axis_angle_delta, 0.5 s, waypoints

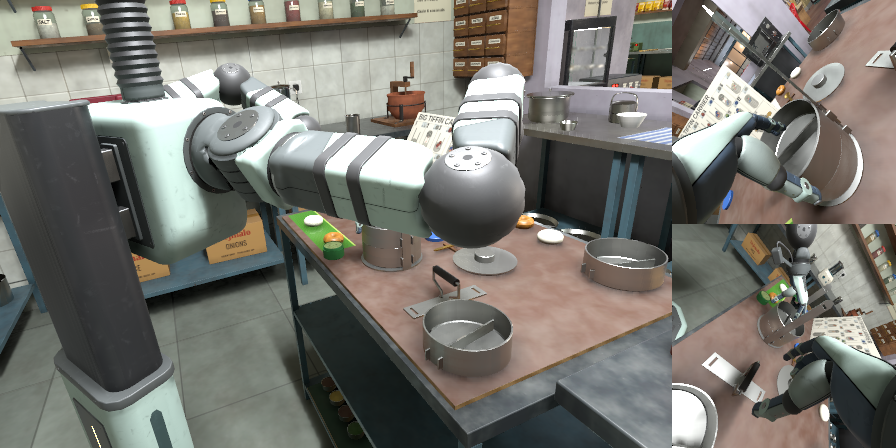R 354 -370 968, 2 -1 -100, 60 80 0, 47, tips 12 -2 104, 12 80 105, 6 37 62, -8 34 55. L 470 -138 893, 14 -9 -99, -85 50 -16, 81, tips 13 11 103, 19 -86 105, 5 -90 105, -8 -34 55. Base. Camera -303 -647 1268, 72 59 -37, 60 -79 -9

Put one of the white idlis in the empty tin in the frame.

right position: 3.2 14.3 -2.6; rotation: -0.56 -0.80 0.20 4.3; gripper: 4.7; thumb: 0.0 0.0 0.0; index: 0.0 0.0 0.0; middle: 0.0 0.0 0.0; ring: 0.0 0.0 0.0
left position: -2.0 8.7 3.2; rotation: 0.14 0.20 -0.97 8.5; thumb: 0.0 0.0 0.0; index: 0.0 -0.3 -0.1; middle: 0.0 0.0 0.0; ring: 0.0 0.0 0.0
base: 0.0 0.0 0.0
